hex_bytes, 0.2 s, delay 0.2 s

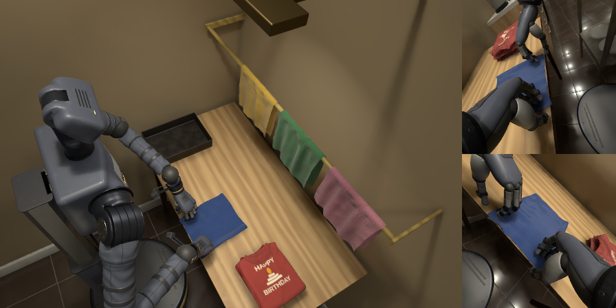R -80 1421 533, -13 99 3, 66 6 75, 30, tips 15 25 124, 21 69 125, 4 71 126, -12 70 122, -28 72 109. L -159 1420 691, -12 99 -5, -75 -6 66, 30, tips 15 -24 124, 21 -69 125, 3 -70 126, -13 -70 122, -27 -73 109. Base. Camera 2248, 3 81 59, 100 -4 0

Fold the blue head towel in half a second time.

7ED7EF7FE7797CC81BB0B8008008008008008008008008008008008008008008008117FB7EA88E7BE69EB0A800800800800800800800800800800800800800800800800800800
